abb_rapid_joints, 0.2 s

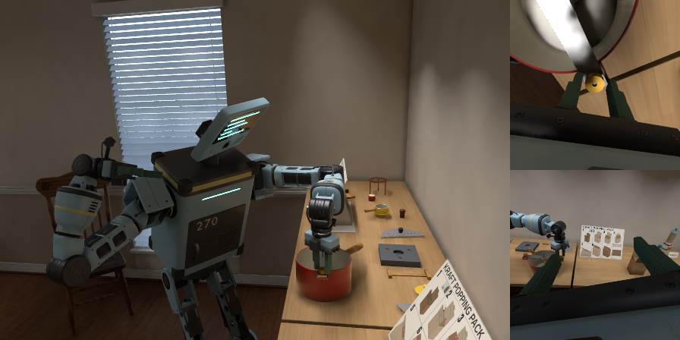R joints 60 63 50 140 -70 87 9, 254 -320 525, 81 58 -7, 57 -74 35, 110. L joints 114 27 -94 88 -86 88 153, 527 123 151, 1 0 -100, 100 4 1, 36. Torso joints 465. Base. Camera 1354 -792 838, -76 60 -27, 63 77 -5
T_ROB_R: MoveAbsJ [60.1,63.5,49.7,140.0,-69.6,87.1,9.1], vmax, fine, tool0;
T_ROB_R: g_MoveTo 110.0;
T_ROB_L: MoveAbsJ [113.6,27.0,-94.0,88.4,-86.4,88.2,153.3], vmax, fine, tool0;
T_ROB_L: g_MoveTo 36.5;
Set_torso [464.8];
Set_base [0.0,0.0,0.0];

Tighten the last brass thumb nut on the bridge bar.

T_ROB_L: MoveAbsJ [113.5,27.0,-94.0,88.2,-86.2,88.3,153.0], vmax, fine, tool0;
